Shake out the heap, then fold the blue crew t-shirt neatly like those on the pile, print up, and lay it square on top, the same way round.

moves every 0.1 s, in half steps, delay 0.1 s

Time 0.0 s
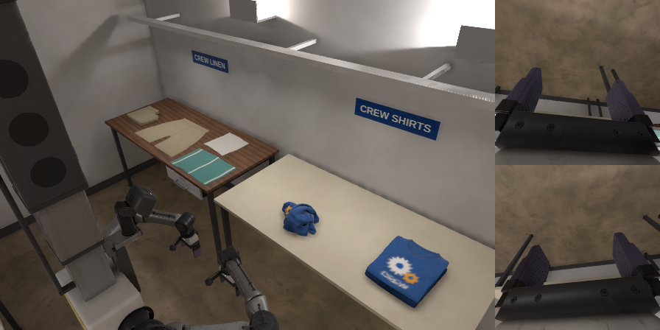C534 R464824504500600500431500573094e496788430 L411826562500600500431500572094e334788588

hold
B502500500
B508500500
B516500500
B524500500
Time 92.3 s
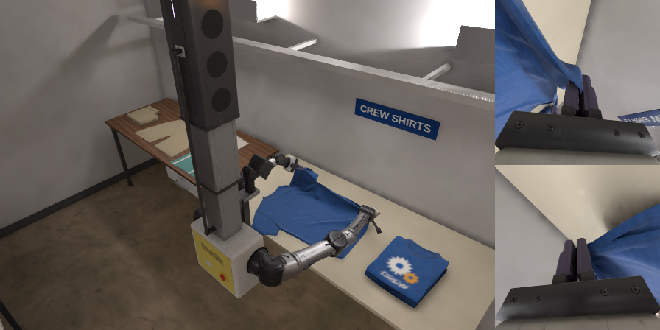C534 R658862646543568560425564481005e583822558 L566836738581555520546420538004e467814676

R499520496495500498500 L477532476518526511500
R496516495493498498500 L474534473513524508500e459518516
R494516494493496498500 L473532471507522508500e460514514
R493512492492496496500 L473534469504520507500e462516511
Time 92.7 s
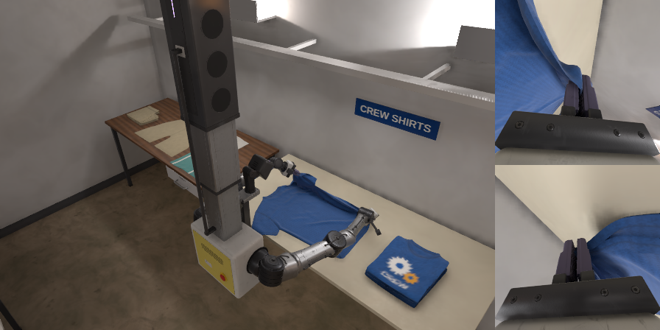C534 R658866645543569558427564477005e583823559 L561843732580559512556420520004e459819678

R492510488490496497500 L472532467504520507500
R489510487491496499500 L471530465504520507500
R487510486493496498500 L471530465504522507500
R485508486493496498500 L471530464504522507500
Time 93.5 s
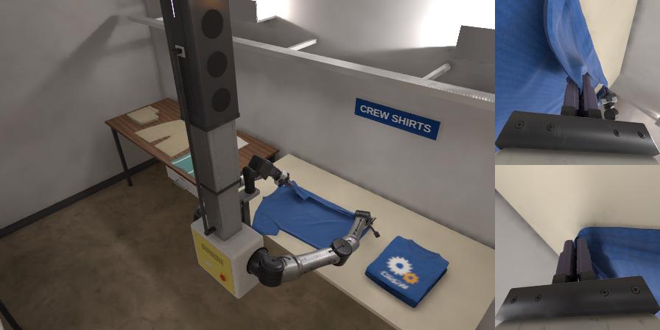C534 R653870640542574552430563467005e588827549 L549855719575566495566425499004e444826681

R487510486493496498500 L473532469501510502500
R485508488494496500500e510498480 L473534469501510504500
R487508486493496498500e510496480 L473532469501510504500e467510503
R487508487493496498500 L473532469501510502500e466506501
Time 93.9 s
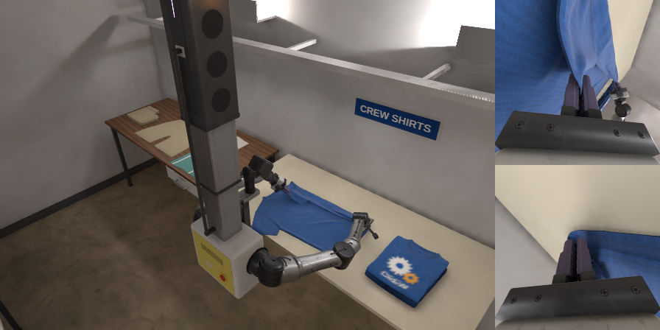C534 R650872637541576549432562461005e590827545 L543863712572569490568427492004e436829682

R487510487495496498500 L473530471501510502500
R487510486496496499500 L471532472501508504500
R487508487494496500500 L476528474501508504500
R490504491 L480522479501506502500
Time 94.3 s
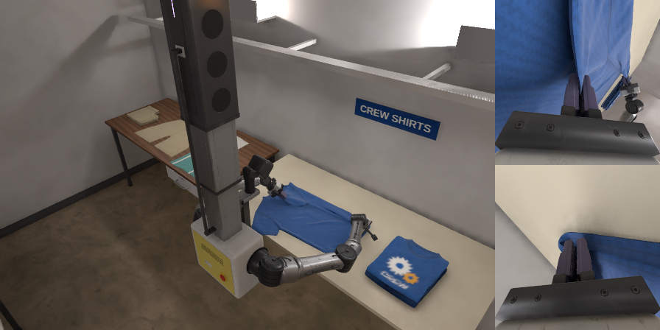C534 R647874635541578548433561458005e592828540 L538868706570570486569428487004e430831682

R494502494497498499500 L487516486500506500500
R497502497497498499500 L493506492
hold
L500500500
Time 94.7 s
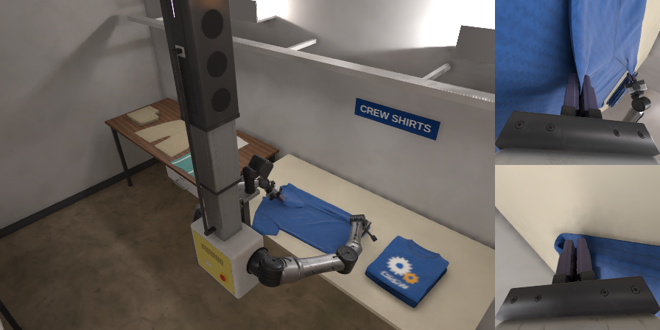C534 R646875633541579546435560455005e592828539 L535872703569570484568429484004e427832681

hold
hold
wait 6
R505502502 L500504500
R509502508 L500506500
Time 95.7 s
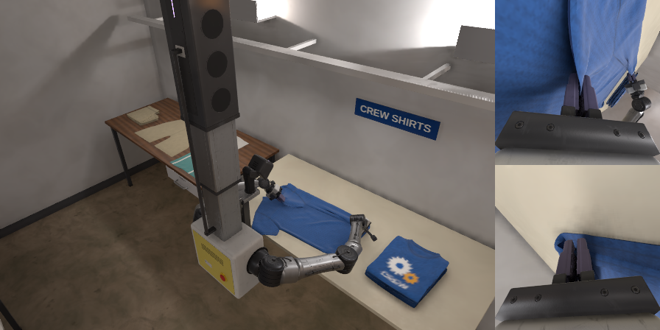C534 R646874633541579546435560455005e592828539 L535872703569570484569429484004e427832681

R513502513 L500508500
R513502513 L501508502
R513504513 L501508502
R512504511 L500506500
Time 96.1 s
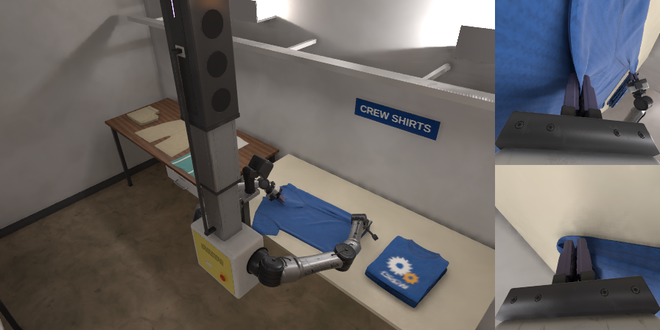C534 R648875636541579546434560454005e591828543 L535874703569570484569429484004e427833681

R508502506 L499504498
hold
hold
hold
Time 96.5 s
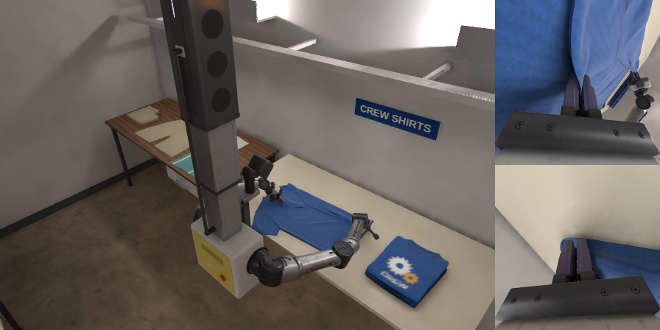C534 R650875637541579546434560455005e589828546 L535874703569570484569429484004e427834681

hold
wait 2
R500496500500500500525 L500498500500500500518
R500492500 L500494500
R501492502
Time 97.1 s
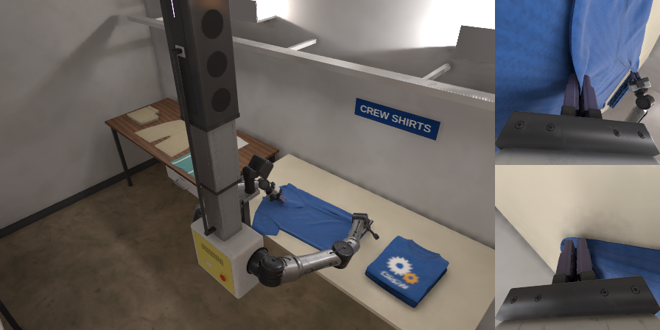C534 R650875637541579546434560455005e589828546 L534874703569570484569429484004e427834681

hold
R500500500
hold
hold
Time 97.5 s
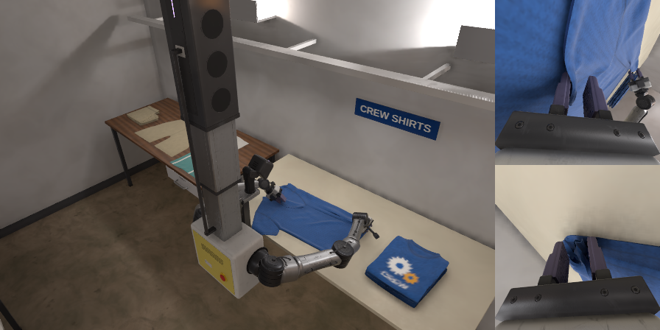C534 R650874637541579546435560455030e589827546 L535874703569570484569429484022e427833681

hold
hold
hold
R499500498
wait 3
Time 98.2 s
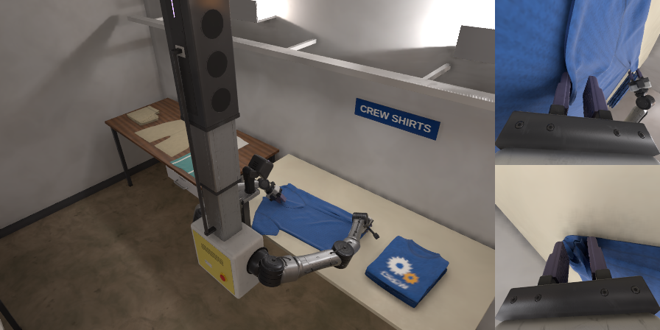C534 R650874637541579546435560455030e589827546 L535874703569570484569429484022e427833681

R506492487500500500504 L483498506
R512484473500500500510 L466494512500500500504
R514474459 L450490513
R507470458498500501513 L446486510500500500508
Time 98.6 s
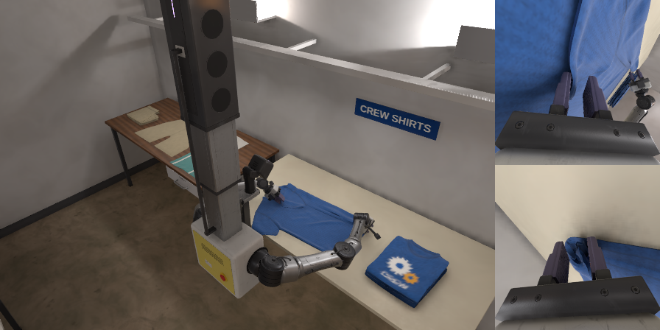C534 R651873634541579546435560455030e591827543 L531873704569570484569429484022e424833681

R497464461494498506500 L449478505
R484462465487498511503 L456472500500500500504
R476458468482498515500 L463464496
R469458466481498517503 L466458495500500500505e463470502
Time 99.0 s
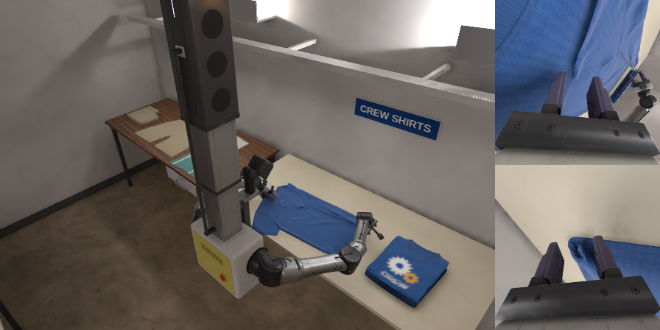C534 R650866626538582542433556451046e595823534 L521869705569570484569429484034e414830681

R466456463481498517500 L470448491
R463456460480496515500e512464481 L471446491
R467462467483498512500e509468484 L480452492
R475472477487498511500e505478490 L489466493
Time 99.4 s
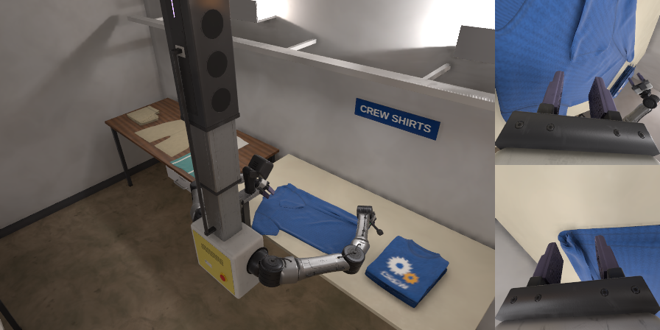C534 R643857618527591531428541443049e597817529 L514859704569570484568429484039e406824681

R485488488 L496482495
hold
R500500500
hold
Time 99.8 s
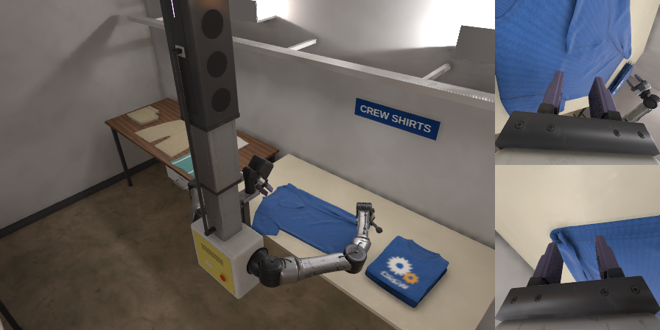C534 R640853615523594526427534441049e598814527 L512854703569570484569429484039e404822681

R500498500 L497500499501500502503
R494498494498500501500 L492498494498494505500
R485500486496498501503 L485498486492486509500
R476502481495498504500 L477498476489480512500
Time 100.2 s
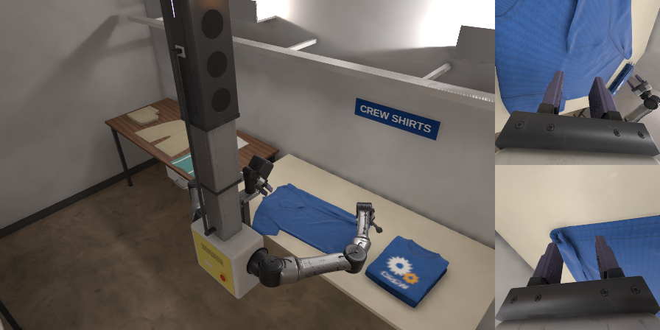C534 R640853614522594525427534440049e598814527 L512854702568571485570430486042e403822681

R471504476493496504500 L473496471489476517500
R468502475493496504500 L470494468489472517500
R466502476493496504500 L471496464488470519503
R466502476493496504500 L470498462486470520500
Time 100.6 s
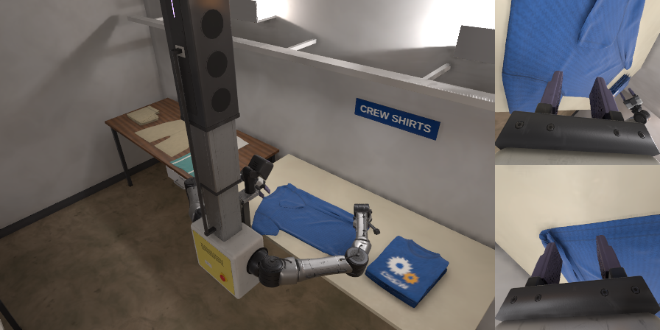C534 R634853610520596522428529437052e599814522 L507853697563577490578437504042e399819680

R466504476493496504500 L474498460486470520500
R466504476493496504500 L473498459488470519500
R464506476491496505503 L474500456486470520503
R464506476491496505500 L474500456485470518500
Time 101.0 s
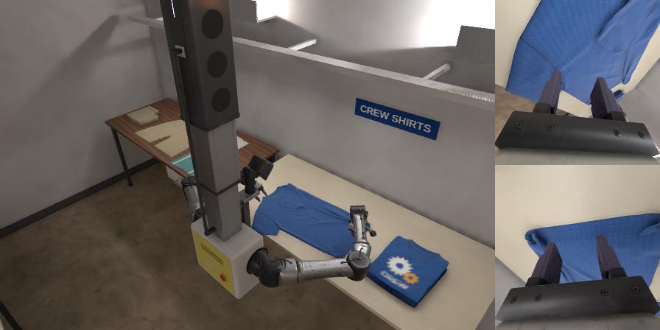C534 R628854605517597518429525434052e600814517 L501852689554584495582448524045e395816679

R465506478493496504500e502494482 L474502456485470518500
R465504478493496504500 L476502455488472519500
R465504478493496504500 L477502453488472519503
R465506478494496506500 L477500453489470517500e501490502
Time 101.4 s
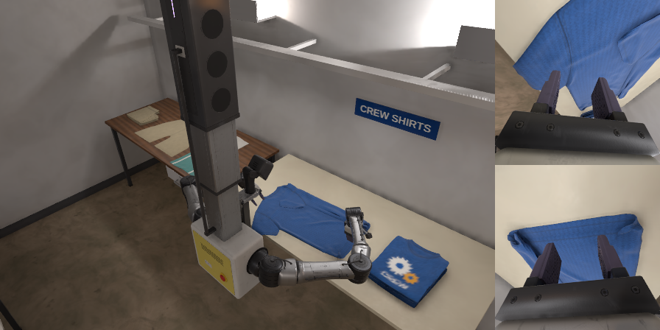C534 R620855601513598514430519431055e600814513 L496853680544590497580463547048e394815679

R463508479494496506500 L477502453491468516500
R461510480494496506500 L479506452496466512500
R464514481494496506500 L484510448501464510505
R464516483494496506500 L486514446505464509500
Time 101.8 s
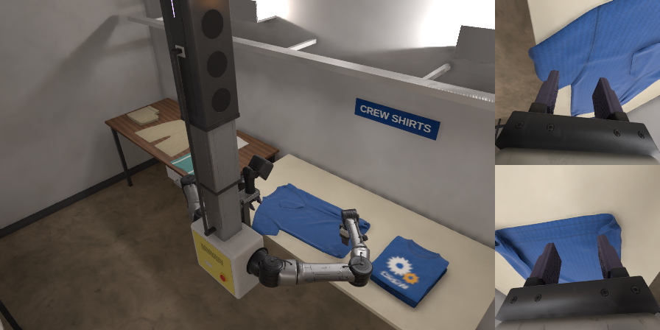C534 R612856595509599509432512428055e600815510 L491853669532595500569476568051e395814680

R461518484494496506500 L489518443504464507500
R459520485494496506500 L491522442504462507500
R461524484493496504500 L490526440505462509503
R463524485493496504500 L492528441504466507500
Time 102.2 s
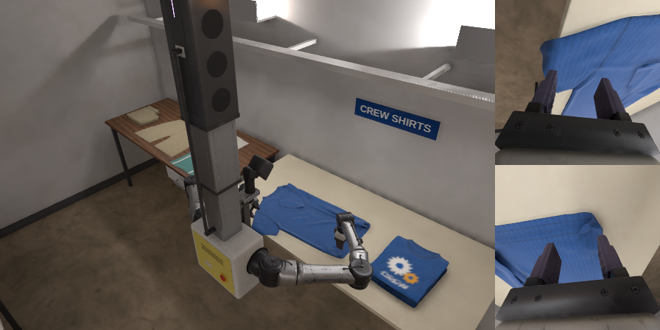C534 R603860592504600504433506426055e600817508 L488857657525596512549477584056e400816681

R466522488496496506500 L496526444504470507500
R471518491496498506500 L497520454502474506500
R480514492 L500516468502480506500
R489508498 L501508485
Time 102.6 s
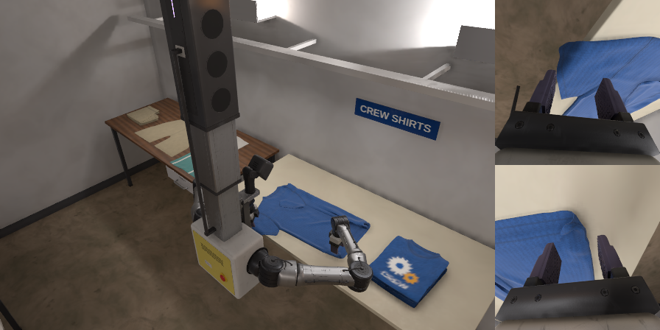C534 R596865589501600501435501424055e600819507 L487862646517597520531476592059e411822683

hold
L500500500
hold
hold
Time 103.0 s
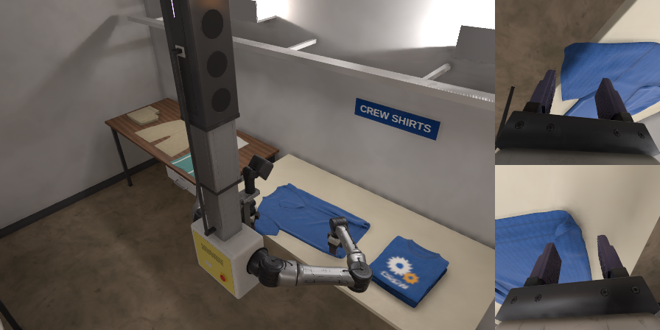C534 R595866589500600500435500424055e600820507 L487863644515597521527476593059e415824683

hold
R499504503 L518508496495498504500
R498510507500500500495 L541516490490498508494
R501518510 L564526489484498510500
R502522512500500500492 L574530487481498513488
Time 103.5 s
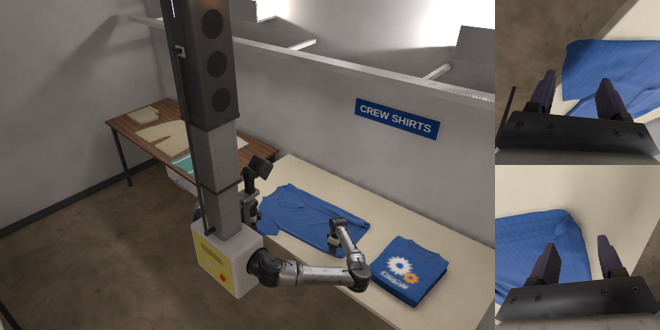C534 R594867589500600500435500424055e600820508 L491865643512598518527480594059e420825683

R499526511 L563534487480498515500e570520493
R499526509 L543534489479500513500e548514492
R499526504 L521534495486500509500
R496528501 L508532497493500504500
